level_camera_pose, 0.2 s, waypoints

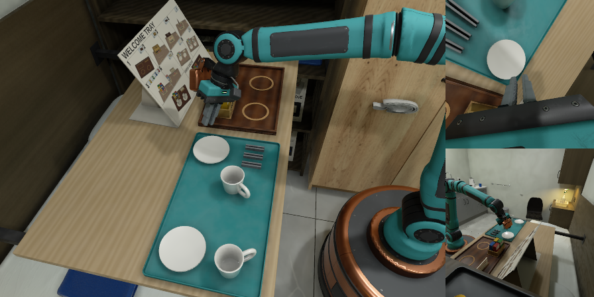R -65 611 662, -34 90 -26, -72 -43 -54, 12. Camera 727, -3 74 67, 100 4 0
R484653416466590474428457446012

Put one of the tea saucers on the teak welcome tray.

R477656369471578445462438431012
